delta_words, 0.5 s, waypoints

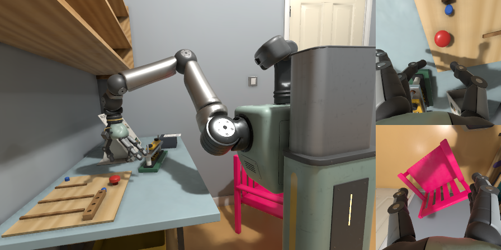R 626 204 1188, 0 100 0, -96 0 -27, 126, tips 0 -75 145, 23 74 147, 0 74 147, -23 74 147. L -292 236 739, 1 100 1, -99 1 17, 49, tips 0 34 145, 23 -100 131, 0 -33 147, -23 -102 129. Base. Camera 338, -1 15 99, 100 6 0

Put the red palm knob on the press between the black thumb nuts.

R right 0 L left 14 down 35 near 37 tipnear 1 ccw 6t500500500i500497497m500500500r500500500
